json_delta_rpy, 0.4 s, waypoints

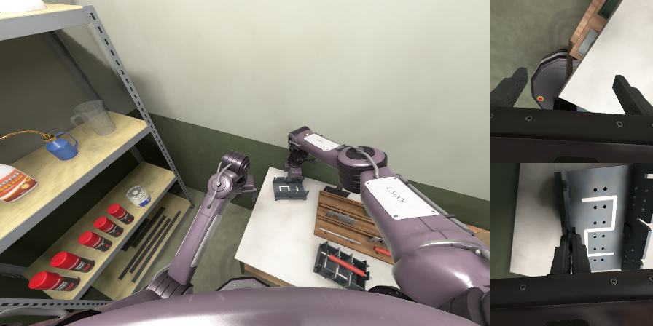R 615 -271 752, 0 0 -100, -100 5 0, 3. L 443 1 883, 0 0 -100, 0 -100 0, 110. Base. Camera 134 -7 1452, 65 -4 -76, -6 -100 0

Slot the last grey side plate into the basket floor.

{"right": {"position": {"x": -0.2, "y": 0.5, "z": -0.7}, "rotation": {"roll": -0.1, "pitch": 0.0, "yaw": 0.0}, "grip": 0.18}, "left": {"position": {"x": 0.0, "y": -0.1, "z": -0.1}}, "base": {"forward": -0.1, "left": 0.1, "turn_left": 0.0}}
